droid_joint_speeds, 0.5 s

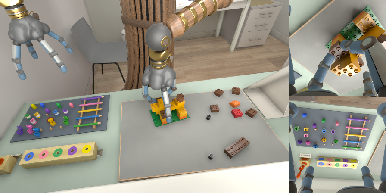R joints 36 43 -88 100 43 -98 -30, 586 -39 269, 0 0 -100, 0 100 0, 195, tips 0 -110 179, 109 0 179, 0 109 179, -109 0 179. L joints -72 -43 50 105 33 -77 -19, 399 391 92, 0 -1 -100, -75 66 0, 25, tips 0 21 178, 121 0 175, 0 -23 179, -116 0 177. Torso joints 613. Base. Camera 807 641 595, -55 -45 -71, -56 82 -9

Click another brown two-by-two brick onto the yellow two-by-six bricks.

[0.00, 0.00, 0.00, 0.00, 0.00, 0.00, 0.00, 0.00, 0.000, 0.000, 0.000, 0.000, 0.000, 0.000, 0.000, 0.000, 0.000, 0.000, 0.000, 0.000, 0.01, 0.00, 0.00, -0.03, 0.01, 0.05, -0.03, 0.95, 0.000, 0.000, 0.000, -0.005, 0.000, 0.002, 0.000, 0.000, 0.000, 0.000, 0.000, 0.000, 0.000, 0.000, 0.000, 0.000]
